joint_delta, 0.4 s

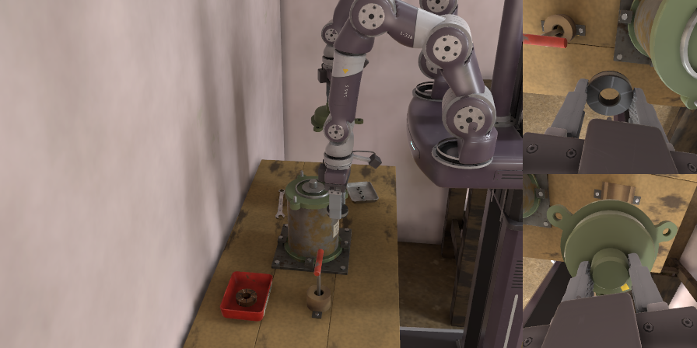R joints 14 6 27 118 -1 30 -28, 348 -260 1074, -1 0 -100, 25 -97 0, 44. L joints -9 22 34 117 -2 7 1, 336 147 962, 0 1 -100, -16 -99 0, 51. Torso joints 821. Base. Camera 355 1351 1728, 12 -87 -48, -99 -11 -5

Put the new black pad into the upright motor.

R500500486508500505500490 L403472419458517651548490 B500500500
